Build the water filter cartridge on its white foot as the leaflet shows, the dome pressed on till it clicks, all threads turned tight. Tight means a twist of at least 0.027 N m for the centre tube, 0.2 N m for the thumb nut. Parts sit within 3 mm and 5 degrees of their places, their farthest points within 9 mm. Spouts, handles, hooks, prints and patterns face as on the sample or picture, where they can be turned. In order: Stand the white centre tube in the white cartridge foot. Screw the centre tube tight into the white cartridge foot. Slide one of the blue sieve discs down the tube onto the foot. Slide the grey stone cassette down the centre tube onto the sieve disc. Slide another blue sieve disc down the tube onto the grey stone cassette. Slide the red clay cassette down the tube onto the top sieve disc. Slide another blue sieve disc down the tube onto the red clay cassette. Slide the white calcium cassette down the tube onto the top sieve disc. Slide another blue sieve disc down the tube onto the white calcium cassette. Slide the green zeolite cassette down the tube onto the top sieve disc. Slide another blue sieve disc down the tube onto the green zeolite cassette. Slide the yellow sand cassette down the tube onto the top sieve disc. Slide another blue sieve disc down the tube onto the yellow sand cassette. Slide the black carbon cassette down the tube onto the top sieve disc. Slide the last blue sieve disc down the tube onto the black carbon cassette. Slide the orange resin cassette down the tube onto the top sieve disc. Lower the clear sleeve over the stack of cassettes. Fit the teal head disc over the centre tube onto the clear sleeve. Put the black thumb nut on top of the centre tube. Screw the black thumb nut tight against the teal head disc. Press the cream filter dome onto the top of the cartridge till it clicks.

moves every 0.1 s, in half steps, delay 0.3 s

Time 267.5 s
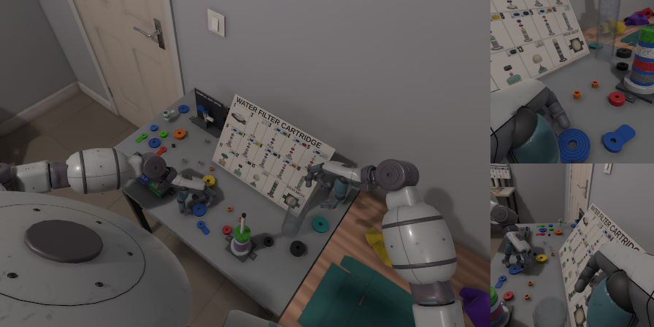C554 R562705374460589479454501589038t522518643i522598644m509554593e613689256 L464764389518588457408500461033t524479638i524405639m509446593e333681357

Lt500499500i500502499m500500499
Lt499497500i500504499m500501496
hold
Lt500495498i501505499m500500496
L500500500m500500496
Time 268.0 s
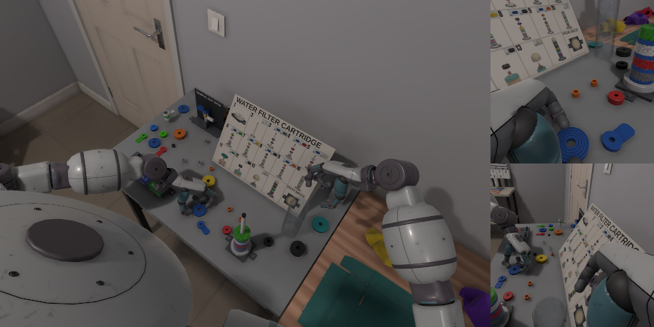C554 R562705374460589479454501589038t522518643i522598644m509554593e613689256 L464765389518588457408500461028t525476634i525409635m509446593e334682357

L500494500m500500496
L500486498m500500496
L500470498m500500496
L503454497
L508430492m500500496e488466508
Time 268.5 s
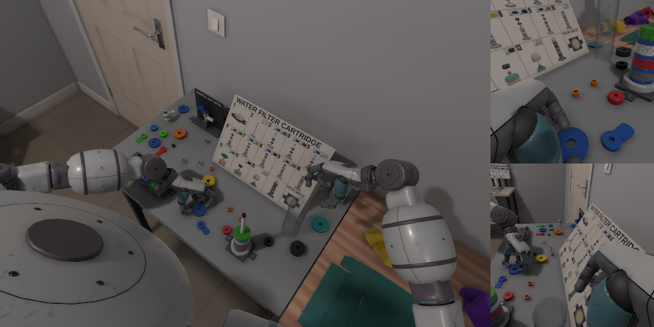C554 R562705374460589479454501589038t522518643i522598644m509554593e613689256 L464765389518588457408500461026t524474633i525410635m509446586e333682357

L516414485500498500500
L524404477500494500500
L532404466500494500500m500498498
L538406459500494500500
L542410456500492500500e504472517
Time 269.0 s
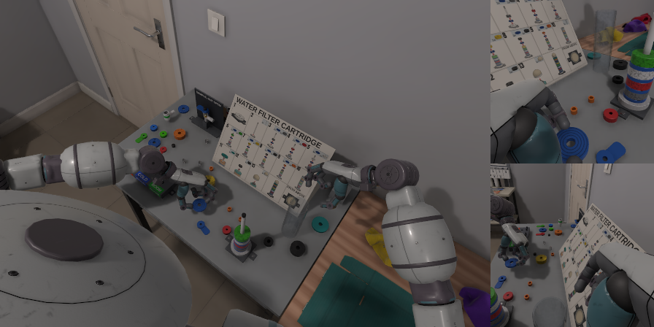C554 R562705374460589479454501589038t522518643i522598644m509554593e613689256 L466750387518589458408500460026t524474633i525410635m509446580e331675358

L545414455500492500500e512474521
L547414453500494500500
L550414451500494500500
L550416451500494500500
L554418450500494500500
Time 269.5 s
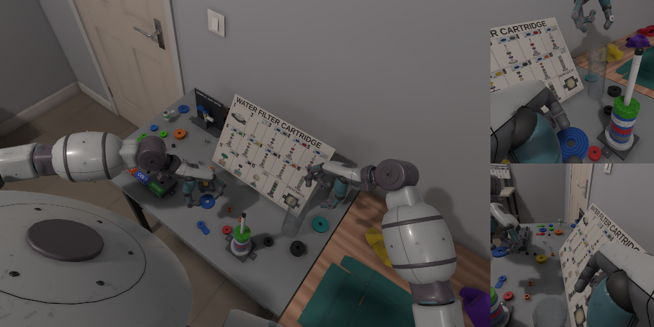C554 R562705374460589479454501589038t522518643i522598644m509554593e613689256 L476726376521589460411500454027t524474633i525410635m509444578e330668361

L556422451500494500500
L562426450500494500500e562490546
L566434451498496500500e569490548
L565462457497496497500e571504540
L557492463e561520528
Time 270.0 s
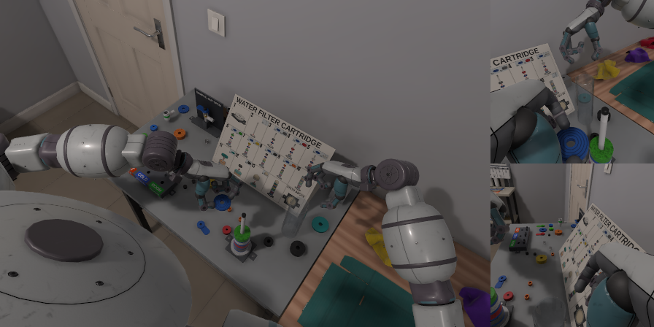C554 R562705374460589479454501589038t522518643i522598644m509554593e613689256 L490704364523589462414500449027t524474633i525410635m509444578e340665369

L534516477
L514520491
L500516500
L498506500
hold
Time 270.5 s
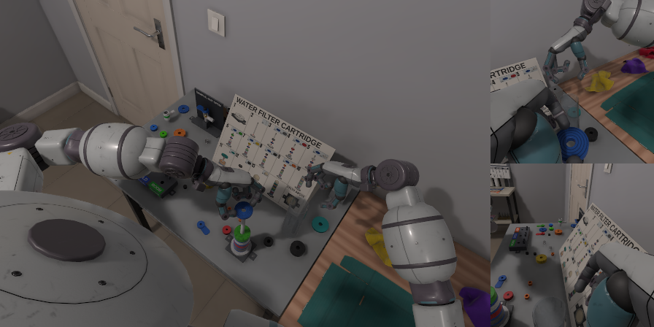C554 R562705374460589479454501589038t522518643i522598644m509554593e613689256 L505696353525589461416500446027t524474633i525410635m509444578e356667378

hold
L502508502
L500518502
L500526502
L500532500
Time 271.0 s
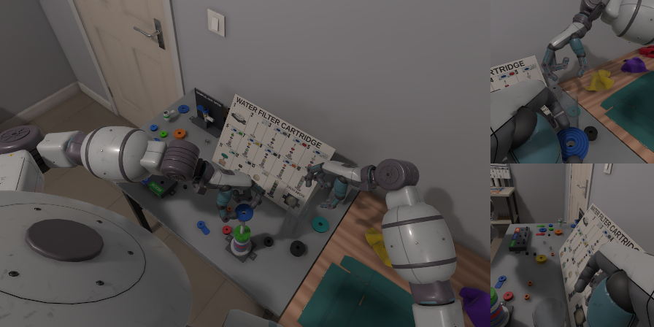C554 R562705374460589479454501589038t522518643i522598644m509554593e613689256 L505698353525589461416500446027t524474633i525410635m509444578e356668378

L500546500
L500564500500498500500
L500582500e492536480
L500592500e492536480
L498582500500500500500e494534480
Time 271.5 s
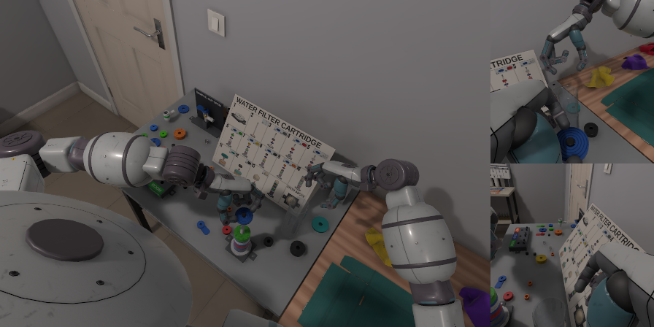C554 R562705374460589479454501589038t522518643i522598644m509554593e613689256 L505706353525589461416500446027t524474633i525410635m509444578e355673376

L498564500t501496499i500505499
L500540500
L500528500
L500518500
L500514500
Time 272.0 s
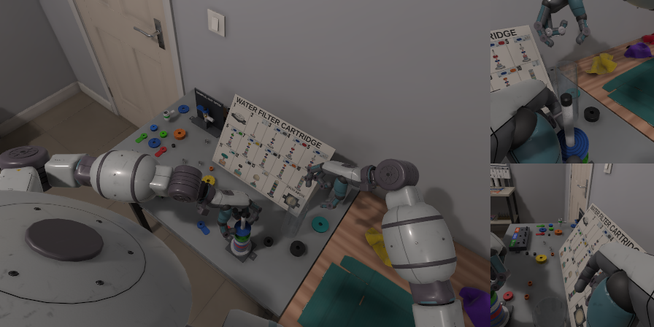C554 R562705374460589479454501589038t522518643i522598644m509554593e613689256 L505726353525588461416500446027t524474633i525410635m509444578e354682371

hold
hold
hold
hold
Lt500498500i500502500
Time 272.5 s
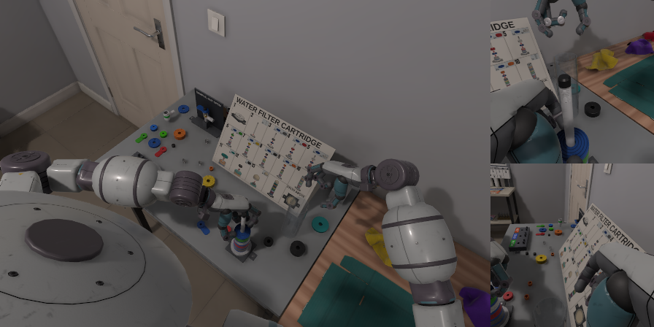C554 R562705374460589479454501589038t522518643i522598644m509554593e613689256 L505731353525589461416500445027t525474634i525410635m509444578e354684370

L500498500t499500500i500501500
L500496500t500501500i500499500
L500494502
L496494509t500501500i500499500
L488492518t500502500i500499500
L475490540t499506506i498495506m500500502
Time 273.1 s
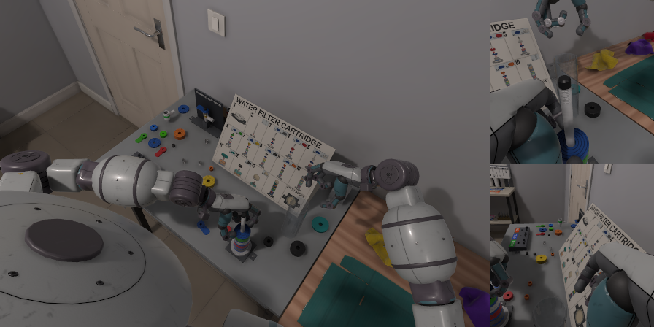C554 R562705374460589479454501589038t522518643i522598644m509554593e613689256 L505731353525589461416500445028t525475634i525409635m509444578e354684370

L462492561t497508511i498494510m500501507
L452504578500498500500t495506510i498497508
L448518587t497501505i499497505m500500507e457464491
L445526590500498500500t499500502m500500507e463468490
L447532591m500500507e468476489
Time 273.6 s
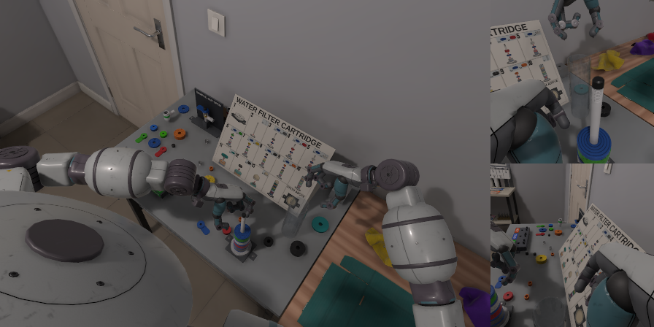C554 R562705374460589479454501589038t522518643i522598644m509554593e613689256 L499729363525589461416500445038t523482642i523403643m509445583e349679369

L448536589500496500500t501501501e474484488
L448534589
L447534591500496500500
L449532591500496500500
L447532591500494500500
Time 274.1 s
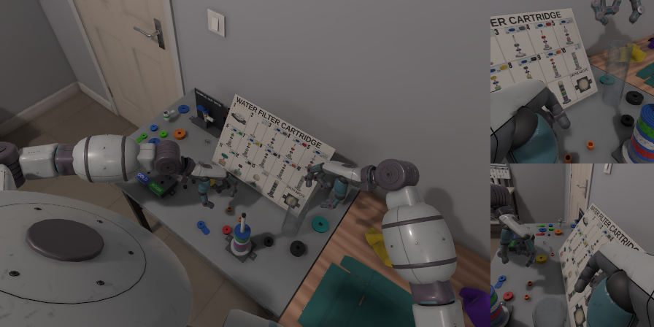C554 R562705374460589479454501589038t522518643i522598644m509554593e613689256 L485737387526588461417500444040t522483646i522401646m509445592e339672366

L448532589500494500500
L452534578500494500500
L462536563502494500500
L476532542e506504501
L487526520e505502503
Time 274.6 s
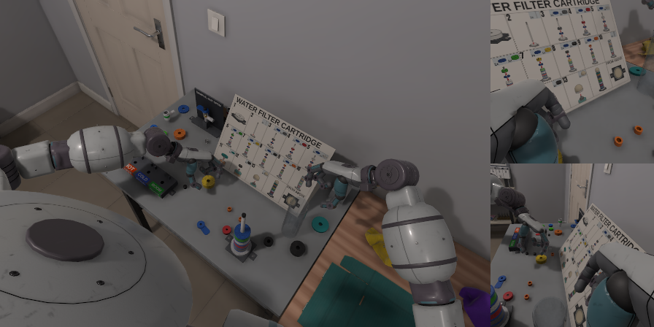C554 R562705374460589479454501589038t522518643i522598644m509554593e613689256 L471745411528588462420500440040t522483646i522401646m509445592e337673364

L497514505e504502501
Le500504500
hold
hold
L508500508
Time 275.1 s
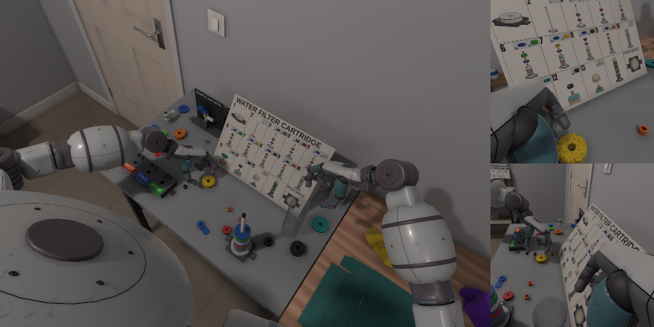C554 R562705374460589479454501589038t522518643i522598644m509554593e613689256 L467751418529588463421500439040t522483646i522401646m509445592e338675364

L515508514
L518526512
L510540508500500502500
L505542503
L502532502
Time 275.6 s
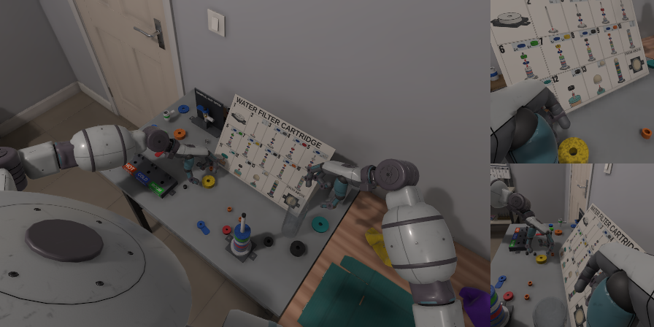C554 R562705374460589479454501589038t522518643i522598644m509554593e613689256 L469753420529588463421500439040t522483646i522401646m509445592e339676365

L500522500
L498514500
L500508500
hold
hold
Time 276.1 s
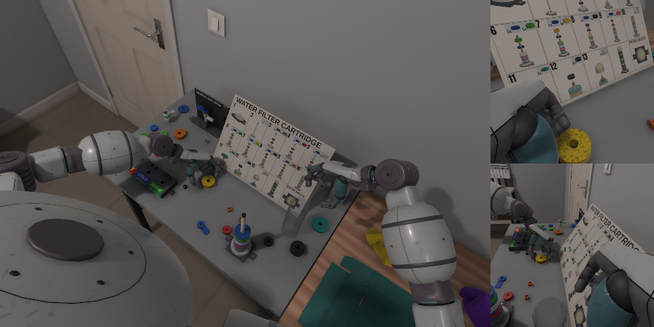C554 R562705374460589479454501589038t522518643i522598644m509554593e613689256 L470761421528588463421499439040t522483646i522401646m509445592e343680365

Lt500500499
Lt501498496i501502497
L503506497t502495491i502505492
L503512495t502495491i502505492
L503514495t501495491i501504492
L503512497t500495496i501504496
L503508497t500496498i501504498m500500501
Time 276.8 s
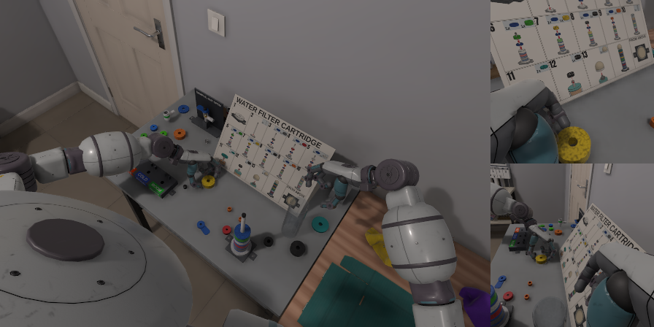C554 R562705374460589479454501589038t522518643i522598644m509554593e613689256 L470763420528588463421499439035t523480640i523405641m509445592e343681365

Lt500501502i500501500
L500506498t500500502i500502500m500501500
Lt500497501i500504499m500500496
hold
Lt500495497i501504499m500500496
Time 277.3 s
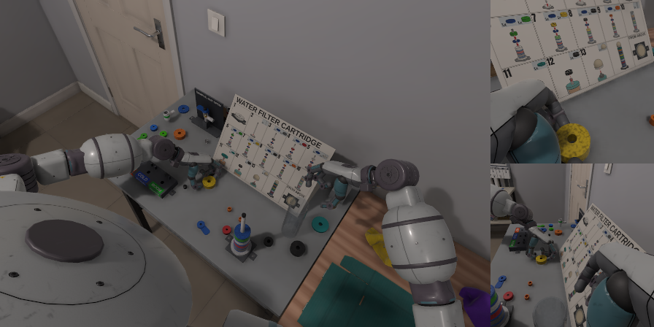C554 R562705374460589479454501589038t522518643i522598644m509554593e613689256 L470764420528589463421500439030t524476635i525408636m509446592e344682365

L500496498m500500496
L500488498m500500496
L503472495m500500496e491480502
L507456487m500500496e489472504
L514438474e483466504
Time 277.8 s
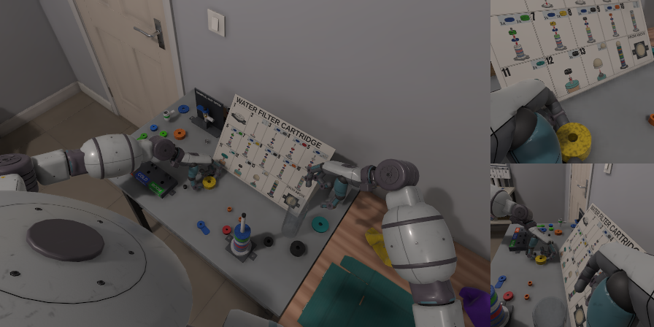C554 R562705374460589479454501589038t522518643i522598644m509554593e613689256 L471764419528588463421499439028t524475634i525409635m509446586e344682365

L519428459502500502500m500500497
L526420448
L531416441m500499498
L533424435
L535424434500502500500e494472507
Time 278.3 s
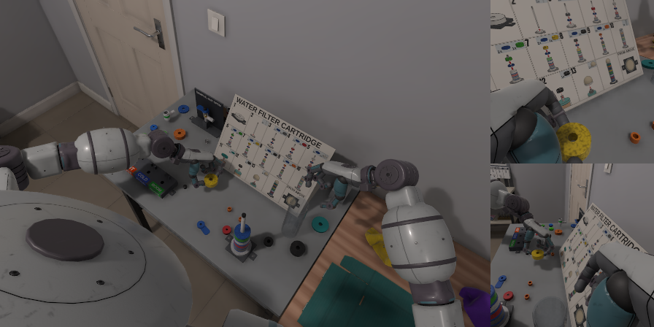C554 R562706374460589479454501589038t522518643i522598644m509554593e613689256 L474750413528589464421500438028t524475634i525409636m509446580e340675366

L537424434e500472510
L536424436500502500500
L536426436
L536424436
L539426435498502500500
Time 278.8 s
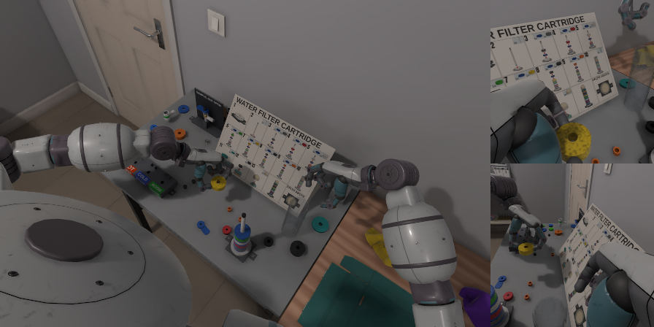C554 R562705374460589479454501589038t522518643i522598644m509554593e613689256 L483729396527590465421500439028t524475634i525409636m509445579e338667367

L539428433
L540432429498504500500e529484525
L541434427498504500500e533484526
L541442423498506500500e539490527
L540450421498506498500e543496526
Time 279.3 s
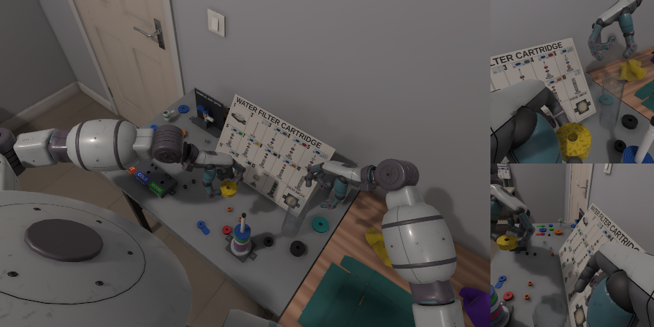C554 R562705374460589479454501589038t522518643i522598644m509554593e613689256 L493710378527589464420500439028t524475634i525409636m509445579e341664371

L538466422498508498500e544502524
L531480433498508500500e541506519
L520498453498506500500e528510512
L512510474e513512505
hold
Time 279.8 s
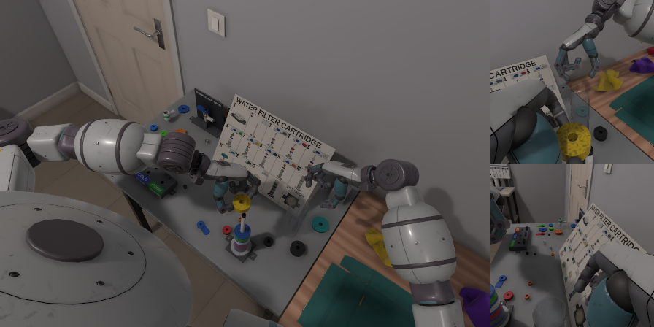C554 R562705374460589479454501589038t522518643i522598644m509554593e613689256 L503697358526589462417500444028t524475634i525409636m509445579e352662378

L500500498
hold
hold
L497506505
L492514508500500498500
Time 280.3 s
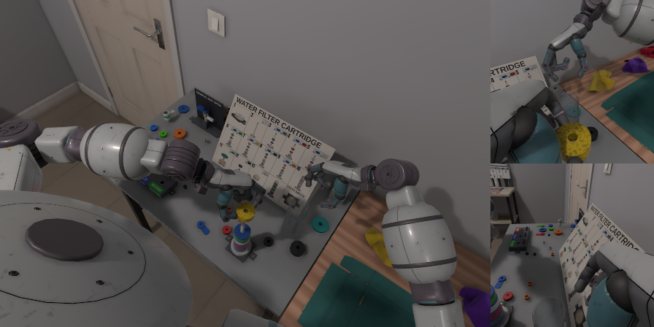C554 R562705374460589479454501589038t522518643i522598644m509554593e613689256 L505698353525589461416500445028t524475634i525409636m509445579e356664379

L493522505
L496526501
L500534500
L502544500
L500566500
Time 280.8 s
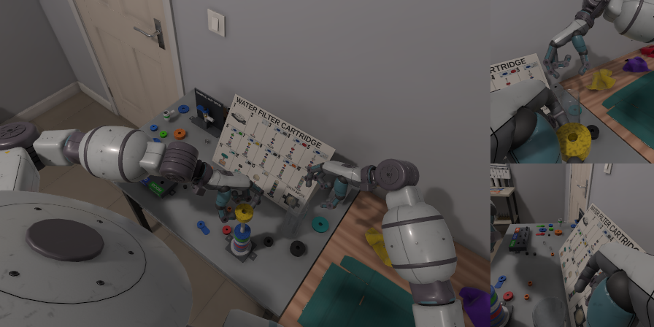C554 R562705374460589479454501589038t522518643i522598644m509554593e613689256 L504701354526588461416501445028t524475634i525409636m509445579e354665378

L500582500e496536483
L498584500e498536483
L500570500e497532485
L500552500
L500532500
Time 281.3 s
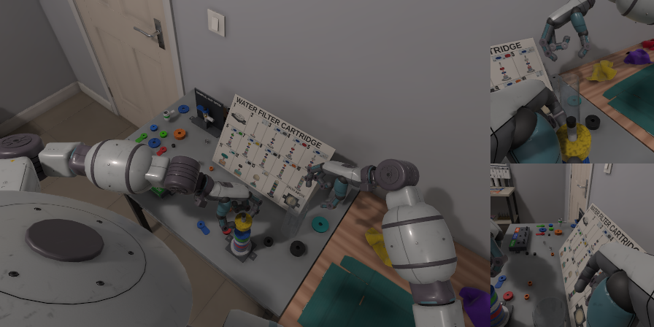C554 R562705374460589479454501589038t522518643i522598644m509554593e613689256 L504717354526588461416500446028t524475634i525409636m509445579e353673375

L498522500
L500516500
L500508502
hold
hold
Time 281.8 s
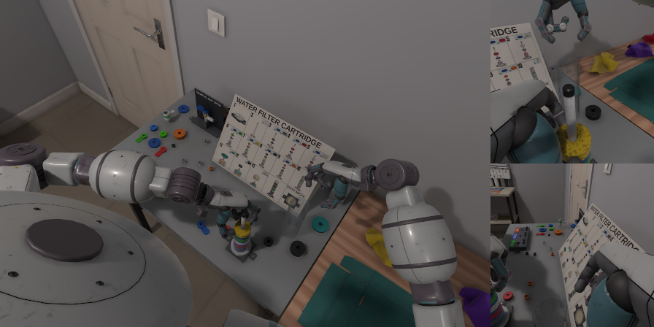C554 R562705374460589479454501589038t522518643i522598644m509554593e613689256 L504728354526588461416501445028t524475634i525409636m509445579e353679372

Lt502497499i500504499
Lt501497499i500503499
L500498498t500499500i500501500
Lt499500500i501500500
L500496500t499501500i500499500
